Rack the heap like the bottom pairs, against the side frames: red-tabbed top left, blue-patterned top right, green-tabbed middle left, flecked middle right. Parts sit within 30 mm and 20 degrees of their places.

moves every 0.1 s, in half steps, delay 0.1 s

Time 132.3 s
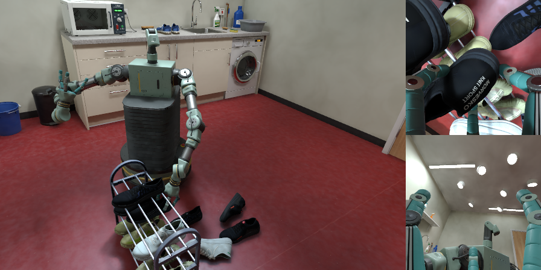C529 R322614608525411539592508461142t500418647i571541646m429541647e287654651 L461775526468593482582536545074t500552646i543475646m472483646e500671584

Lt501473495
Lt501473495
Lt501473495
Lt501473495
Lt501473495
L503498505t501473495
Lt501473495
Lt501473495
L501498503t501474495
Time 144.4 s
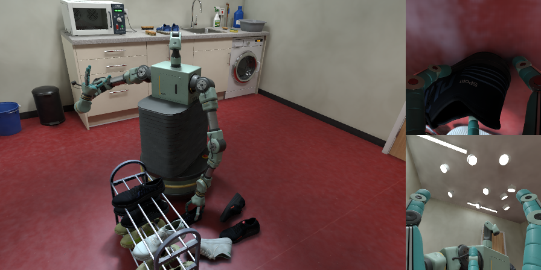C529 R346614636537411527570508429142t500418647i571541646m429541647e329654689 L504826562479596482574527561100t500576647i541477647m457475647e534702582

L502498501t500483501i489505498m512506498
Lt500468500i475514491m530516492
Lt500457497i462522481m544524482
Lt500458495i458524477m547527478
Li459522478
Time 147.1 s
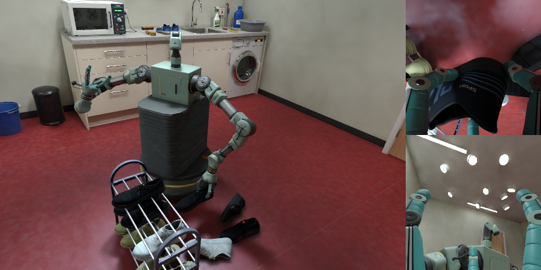C529 R346614636537411527570508429142t500418647i571541646m429541647e329654689 L520777561480596483574527561080t500562647i531482645m460477646e570661564

hold
hold
B497501500
B488504499
L500496500497500503500 B474509497
Li461515479 B461515495
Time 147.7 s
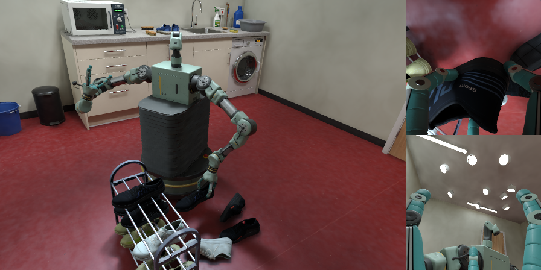C529 R347615637537411527570508429142t500418647i571541646m429541647e331654690 L522777562480596483575526561080t500561647i531482645m460477646e571661566

B451519494
L502498501 B444521494
B441522493
B441522493
B445520494
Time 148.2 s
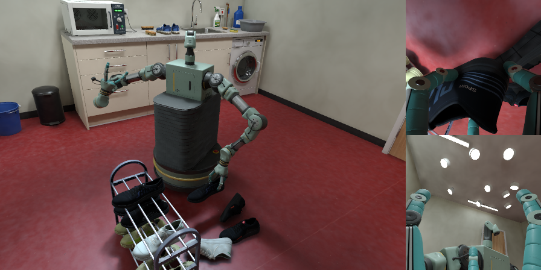C529 R369614661538411526568508428142t500418647i571541646m429541647e351654712 L541776581478596483576528559080t500561647i531481645m460477646e590661583

B452517495
B463514496
B476509497
B489504498
hold
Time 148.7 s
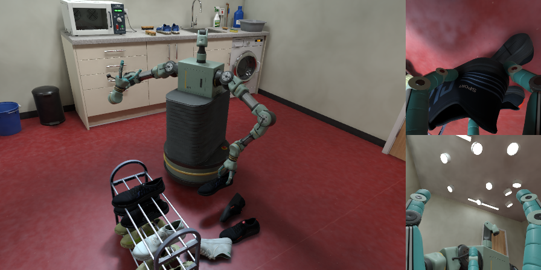C529 R385614677539411525567508427142t500418647i571541646m429541647e370655731 L556777595478596483577528558080t500561647i531481645m460477646e606661597

hold
hold
hold
Lm544526477
hold
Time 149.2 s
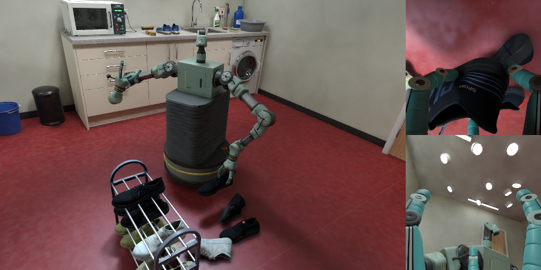C529 R384614677539411525567508426142t500418647i571541646m429541647e370654731 L555777595478596483577528558080t500561647i531481645m460477646e606661597

hold
L477474494
L449450490
L422428481497502503500i461514480
L412418480
L406412478497504503500
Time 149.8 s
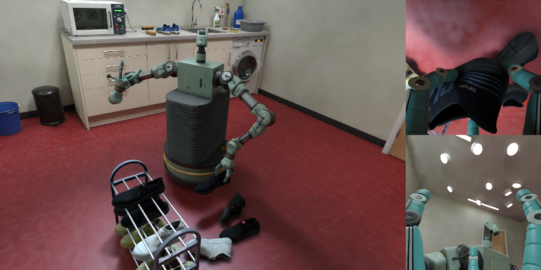C529 R384614677539411525567508426142t500418647i571541646m429541647e370654731 L548771593478596483577528558080t500561647i531481645m460477646e604659595

L404410479e459472457
L404410479499502504500
L406410480499502504500
L406410480
L406410478497502503500
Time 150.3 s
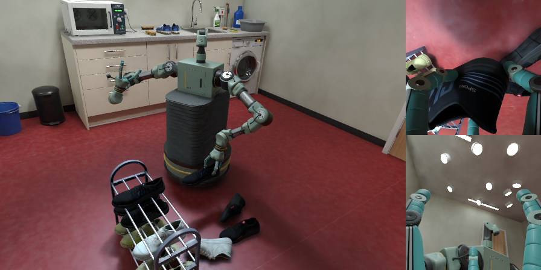C529 R384614677538411525567508426142t500418647i571541646m429541647e370654731 L528752589476596483577529556079t500561647i530481645m460477646e596653586

L404410477497502503500
L404412477497502503500e428462455
L404412479497502503500
L406412480497504503500
L408412480t500466496m545526476
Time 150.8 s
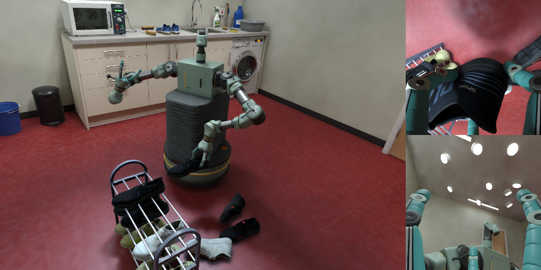C529 R384614677538411525567508427142t500418647i571541646m429541647e370654731 L506732583475595482578531555079t500561647i530481645m460477646e579644575

L412416480499502504500
L422424481499502504500
L435436485
L459458491
L480478496497500503500
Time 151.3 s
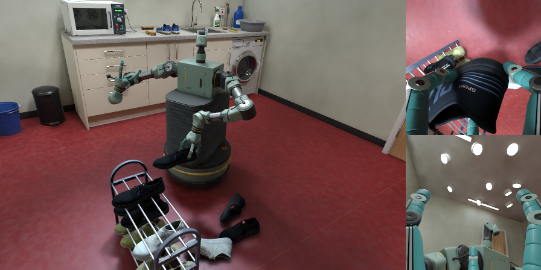C529 R384614677538411525567508427142t500418647i571541646m429541647e370654731 L490718580474595483579531553079t500561647i531481646m460476646e567636571

hold
hold
hold
hold
L478496484
L454496468499498504500
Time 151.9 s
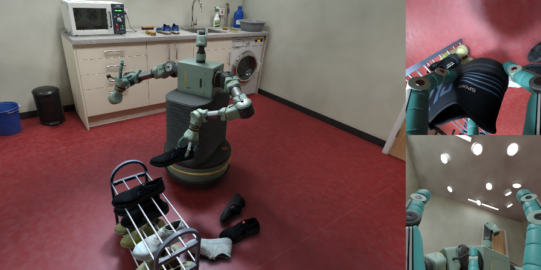C529 R384614677538411525567508426142t500418647i571541646m429541647e370654731 L487716579473595482579532553079t500561647i531481646m460476646e565635570

L431502452497496503500
L424512448
L419524444
L416532443e418520500
L414534442
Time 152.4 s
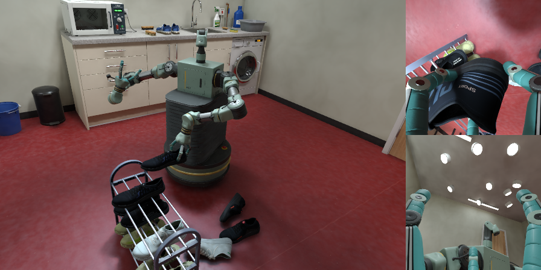C529 R384614677538411525567508426142t500418647i571541646m429541647e370654731 L474718570473594481577533554079t500561647i531481646m460476646e554636569

L414534442
L416528443t500467497i461514480m546527475
L416524443
L417520443
L419518444
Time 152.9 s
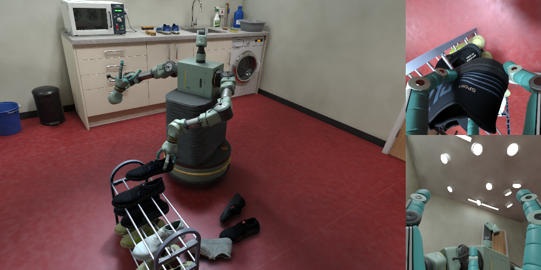C529 R384614677538411525567508426142t500418647i571541646m429541647e370654731 L453726556473595481578533554079t500561647i531481646m460476646e532643572

L426518449
L438520457499500502500
L454524468501500498500
L471526478501500496500
L485518489
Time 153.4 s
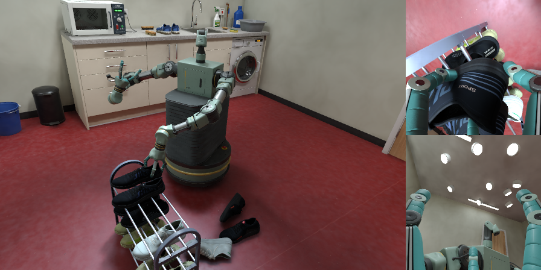C529 R384614677538411525567508426142t500418647i571541646m429541647e370654731 L440731547474595482578532554079t500561647i531481646m461476646e518648577

hold
hold
hold
Lt500468497i461513481m545526476
hold
L502498501500500500500t500483500i479509493m525515493
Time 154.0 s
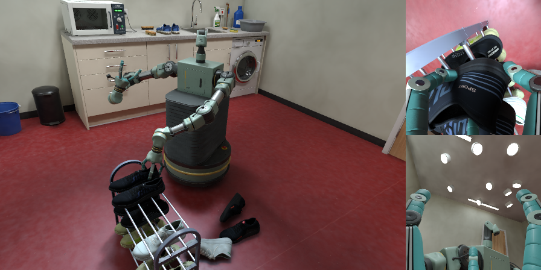C529 R384614677538411525567508426142t500418647i571541646m429541647e370654731 L438734546475595482578530554079t500561647i530480645m460476646e514651580

Lt500501500i500501500m501500500
Lt500501500i501500500m499500500
L501498503500500500500t500502500i502499500m499499500
Lt500503500i503498500m500499500
Lt500503500m500499500
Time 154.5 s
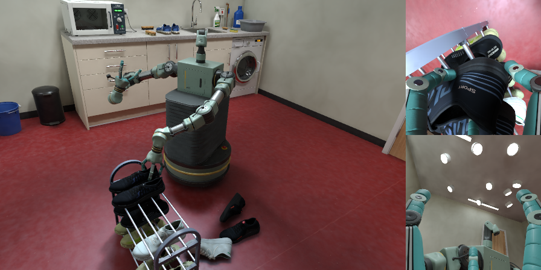C529 R384614677538411525567508426142t500418647i571541646m429541647e370654731 L438734546475595483578530555087t500564647i533479646m455475646e513651580

Li502499500
Lt500499500i501499500
Lt500496500
Lt500494500m502499500
L514488509t500495500
L536472524t500496500m502500500
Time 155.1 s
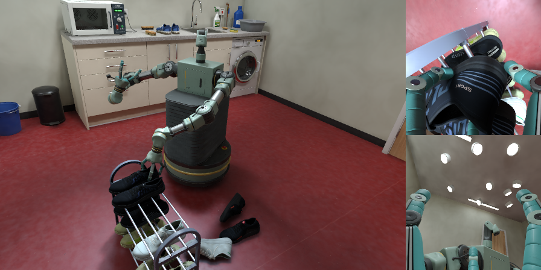C529 R384614677538411525567508426142t500418647i571541646m429541647e370654731 L438734546475595483578530555089t500562646i536477646m455473646e513651580

L561456539t500496500
L576448550t500499500i498501500e588448457
L584452557t500499500i501500500m499500500e588448464
L586454560t500498500i510496500m497499500
L588464560503498499500i511495500
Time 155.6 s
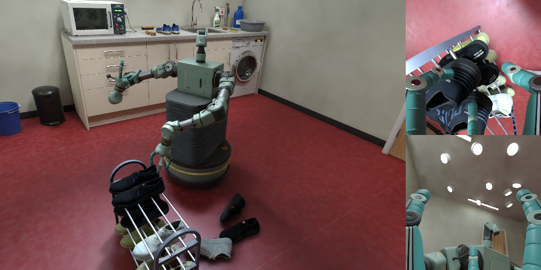C529 R384614677539411525567508426142t500418647i571541646m429541647e370654731 L451725555475595482578531554086t500558647i536477646m456473646e528643572

L590474559503496499500t500498500
L596496559503490497500t500504500i510495500m493497500
L603520559505484497500t500513500i515492500m486493500
L608544556508480496500t500520500i520489500m481489500
L608560554508476496500t500518501i519490500m481489500
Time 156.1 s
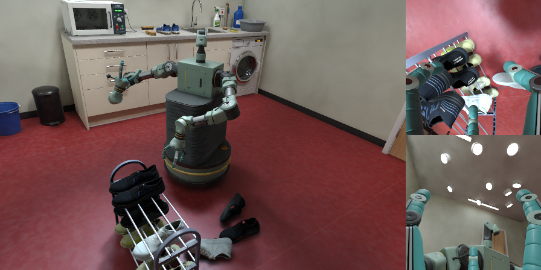C529 R384614677539411525567508426142t500418647i571541646m429541647e370654731 L471724567477596482575529560113t500565647i555468647m444468647e546638569

L607570552508474496500t500511500i512493500
L605574551508472496500t500507499
L606576549508472494500
L604574549506472494500t500502500
L604574549506474494500e560546524
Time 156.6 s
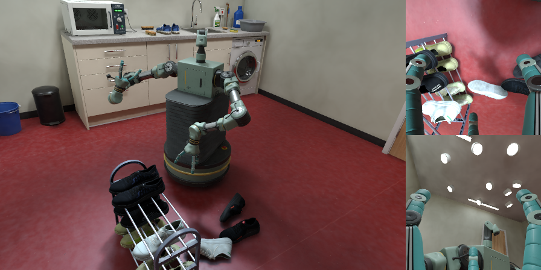C529 R384614677539411525567508426142t500418647i571541646m429541647e370654731 L496741579485598484561522576142t500583646i571459646m428459647e565649573

L604574549506474496500e560544528
L604574549508474496500t500499500
L604574549508472496500
L606576549508472494500
L604576549506472494500
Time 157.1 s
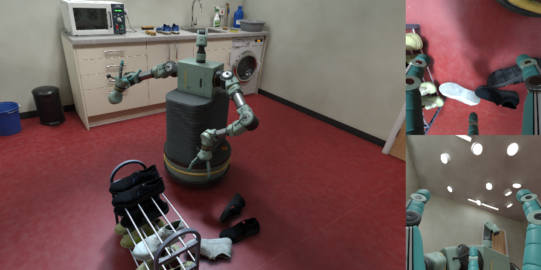C529 R384614677539411525567508426142t500418647i571541646m429541647e370654731 L516756588491599486547517587142t500582647i571459647m428459647e576657578

L604574549506472494500
L604574549506474496500
L604574549508474496500e550532541
L604574549508474496500e546528540
L604574549508472496500e539528540
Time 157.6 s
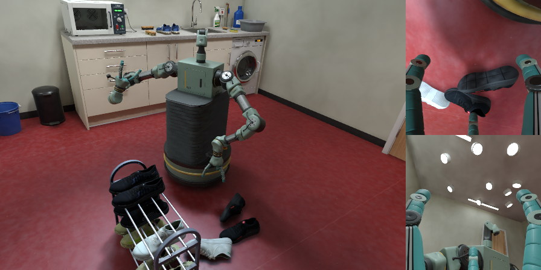C529 R384614677539411525567508426142t500418647i571541646m429541647e370654731 L539772598497599490529510595142t500582647i571459647m428459647e588666588

L606574549506472496500
L604574549506472496500
L600572548506474494500
L593566545506476496500
L580558539506480496500
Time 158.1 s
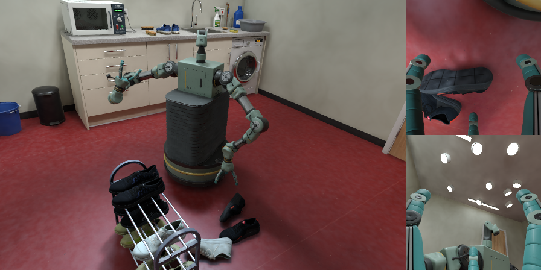C529 R384614677539411525567508426142t500418647i571541646m429541647e370654731 L561789609502600495509505599142t500582647i571459647m428459647e597672597

L560542528503484497500
L535522516
hold
hold
hold
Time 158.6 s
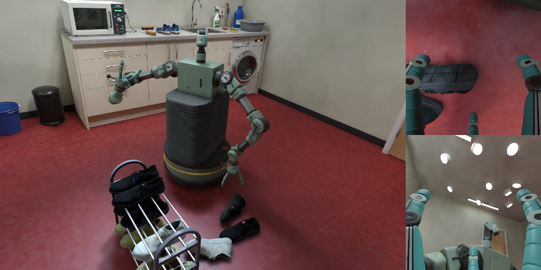C529 R384614677539411525567508426142t500418647i571541646m429541647e370654731 L570796613504600497500503600142t500582647i571459647m428459647e600676602

hold
B504501500
B514504500
B528509501
L498502499502500501500 B541514501
B551518502
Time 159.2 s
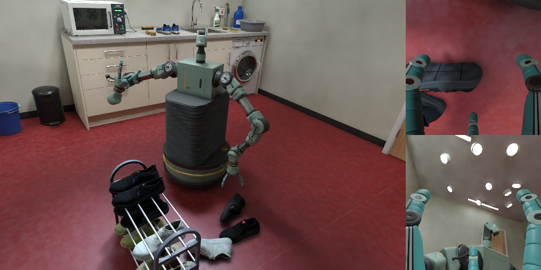C529 R383614673539411526567508426142t500418647i571541646m429541647e369654725 L569795608504600497500503600142t500582647i571459647m428459647e599676597

B556519502
B557519502
B553518501
B545515501
B532511501
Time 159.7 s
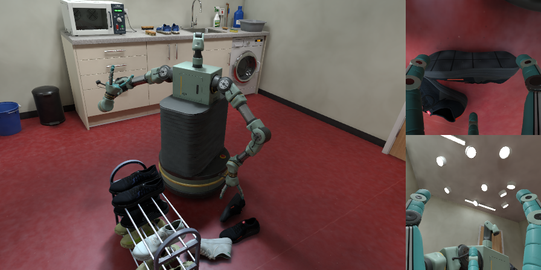C529 R378614639538411526568508427142t500418647i571541646m429541647e363654691 L564796577504600498500502600142t500582647i571459647m428459647e594676564

B518506501
hold
hold
hold
hold
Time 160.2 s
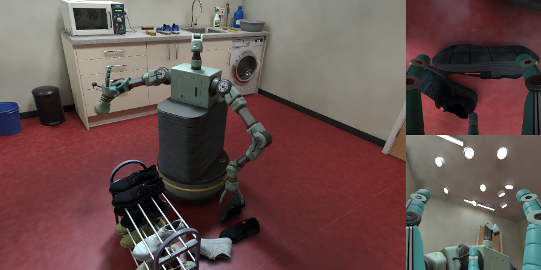C529 R377614632538411526568508427142t500418647i571541646m429541647e362654686 L564796570504600497499503600142t500582647i571459647m428459647e593676559

hold
hold
hold
hold
Lt500505498i504498498m496498498
Lt500514492i512493493m488493493
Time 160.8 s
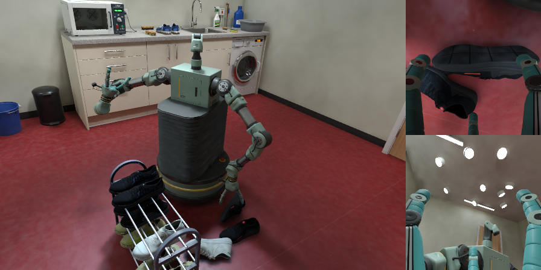C529 R377614632538411526568508427142t500418647i571541646m429541647e362654686 L564796570504600498499502600142t500582647i571459647m428459647e593676559

Lt500522485i520489486m481489486
Lt500521483i520489484m480489484
Lt500514488i514492488m486492488
hold
hold
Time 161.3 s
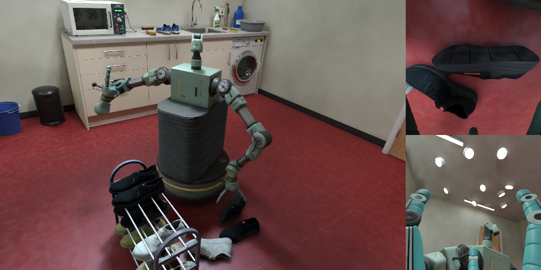C529 R377614632538411526568508427142t500418647i571541646m429541647e362654686 L564796570504600498499502600142t500608628i594446630m406446630e593676559

hold
L500530506502500501500t500496503i496502503m504502502
L500564513504498501500t500495504i495503504m505503503
L499592516506498502500i495503503
L499598516t500497502i496503503m504502503
L500590513t500491505i488507508m512507508
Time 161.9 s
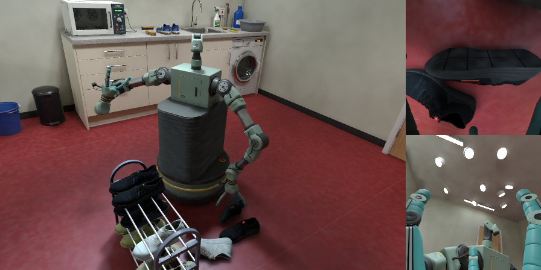C529 R377614632538411526568508427142t500418647i571541646m429541647e362654686 L564805572504600500499501600142t500605631i590448632m410448632e589682561

L503580509502500501500t500499501i500499500m501500500
L503574503i502498498e438556528
L504570501i505497496e434554529
L501564503
L502554501
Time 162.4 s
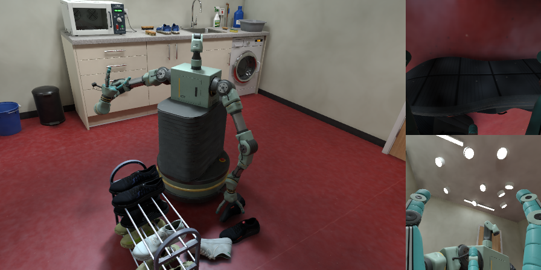C529 R377614632538411526568508427142t500418647i571541646m429541647e362654686 L564823573503600501498499600142t500603632i588449634m412449634e576695568

L500534500
L501516498
L500504500
hold
hold
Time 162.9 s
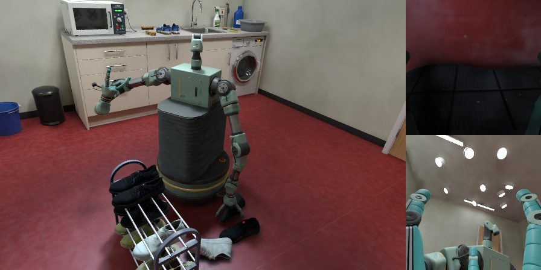C529 R377614632538411526568508427142t500418647i571541646m429541647e362654686 L564830573503600501498499600142t500603632i589449633m412449634e568701573

hold
Lt500491507i492505506m508505506
Lt500488510i489506509m511507509
Lt500488509i490506508
Lt500488508i489506508m509506507
Lt500488505i489507506m510506505
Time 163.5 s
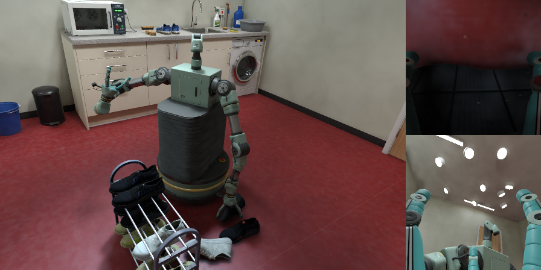C529 R377614632538411526568508427142t500418647i571541646m429541647e362654686 L564830573503600501498499600142t500592641i580454640m421454641e568701573

Lt500490503i490506504m510505504
Lt500493501i491506502m508505502
Li489506501m511506501
Lt500497501i499500501m512507501
Lt500495500m499499500
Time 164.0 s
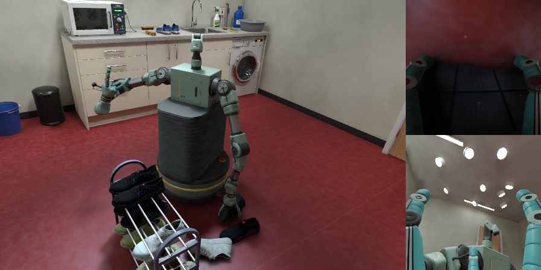C529 R377614632538411526568508427142t500418647i571541646m429541647e362654686 L564830573503600501498499600135t500578646i566463646m436463646e568701573

Lt500490500
Lt500494501i493503502m508504502
Lt500492503i479512504m527516502
Lt500484504i467519502m540524499
Lt500477503i462519501m539522498
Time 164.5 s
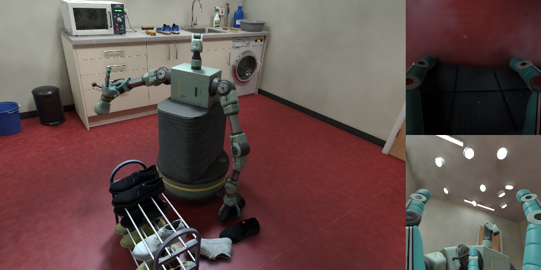C529 R377614632538411526568508427142t500418647i571541646m429541647e362654686 L564830573503600501498499600128t500572647i565464648m440465647e568701573

Lt500476502i467511500m530518498
Lt500478501i473503500m523517499
Lm521518499
Lt500484501i475502499m520519499
hold
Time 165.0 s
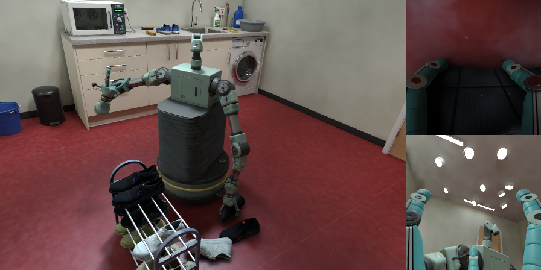C529 R377614632538411526568508427142t500418647i571541646m429541647e362654686 L564830573503600501499499600096t500560650i549475650m455472647e568701572

Li478509498m520513498
Lt500488500
R501496498500498500500t500501500i499499500m501500500 L503498503
R489488482508492494500 L503480503m518512499
R475478460516484490500 L503454503
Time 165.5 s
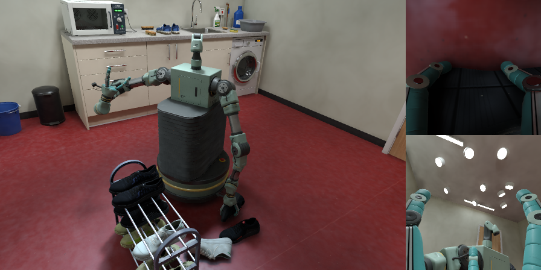C529 R377614632538411526568508427142t500418647i571541646m430541647e362654686 L564830573503600501499499600089t500558650i546479650m458474647e568701572

R460470441524476485500 L502424501i485504499
R453466430529472482500 L499400497
R452466423532470481500 L497384497e581416451
R453468419532470481500 L496380494498502499500e572416454
R456470416532470481500 L495378490495504496500e562418459
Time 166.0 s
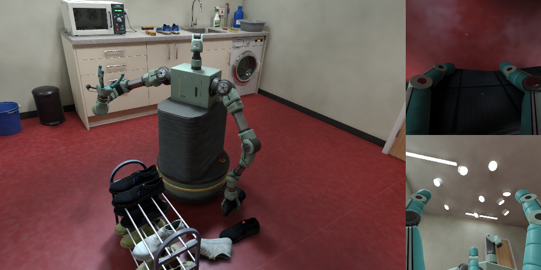C529 R369609620525405516580511441142t500419647i570540646m430541647e361655680 L564815573503600501498499600084t500556650i541482650m458476647e583689566

R459474413532470479500 L493378483491510495500e553424467
R462474410532470479500 L489376469484516491500e543428470
R463478406532470479500 L485376457479522487500
R466480405533470481500 L481378448477526482500
R471482402533470481500 L479380441473530481500
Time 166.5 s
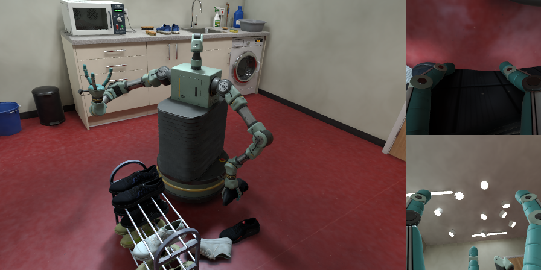C529 R359603600509400498592509463142t500419647i570540646m430541647e360655671 L563789568508599492507508599084t500556650i541482651m458476647e595673558

R475484401533470481500e494484460 L477382436471530480500
R478486400532470479500e494480460 L475384435469530479500
R481488399534472480500 L472386432468530481500
R485490398533472481500 L470388431468530481500e490474478
R489494399533472481500 L465390427466530481500
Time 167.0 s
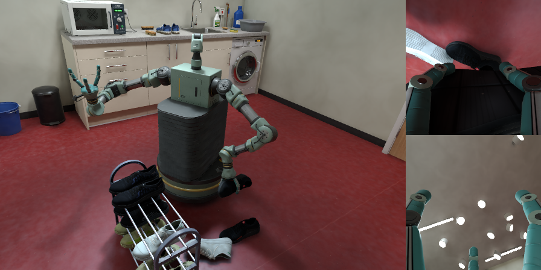C529 R353600576497404473599501488142t500419647i570540646m430541647e359651661 L557762553518592466533527590084t500556650i541482651m458476647e598663554

R493496399533472481500 L461392426466530481500
R498498398534472480500 L455396424466528482500
R499498399534472480500 L450400421466528482500
R505502401534472480500 L446406419466526482500e469494473
R507504401536472480500 L441410417465524484500e462494469
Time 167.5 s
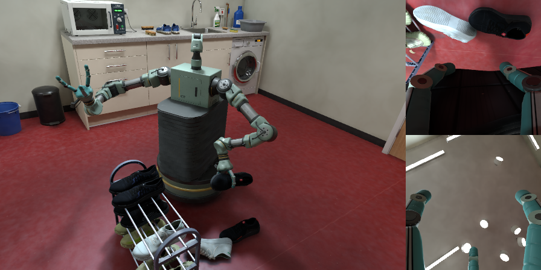C529 R351600555493413452599488506142t500419647i570540646m430541647e359648654 L549742538519580443553541574084t500556650i541482651m458476647e595660550

R513506403536474480500 L436414418465522484500
R514508406536474480500 L432416419465522484500
R520510408536474480500 L426420419465520486500
R523510411538476481500 L423422420465518486500e444502467
R528512414538476481500e505462459 L418426423465516486500e436500464
